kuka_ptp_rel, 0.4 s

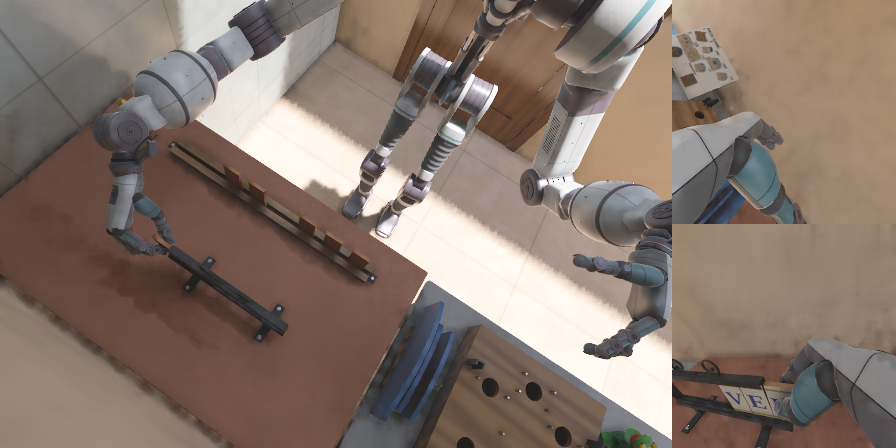R joints 45 40 -14 72 80 -56 8, 825 -392 132, 8 68 -73, 100 -7 4, 3, tips 22 44 153, 29 67 155, 5 67 155. L joints 19 20 33 134 58 -71 77, 582 365 433, 58 -81 -7, -79 -59 16, 119, tips 21 13 152, 30 -130 154, 6 -130 154. Torso joints 539. Base. Camera 911 -35 977, -38 -5 -92, -48 86 15

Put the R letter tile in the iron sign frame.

R: PTP_REL {A1 0.21, A2 -0.09, A3 -1.37, A4 1.79, A5 -2.77, A6 0.37, A7 2.60}
R: GRIP(0.0)
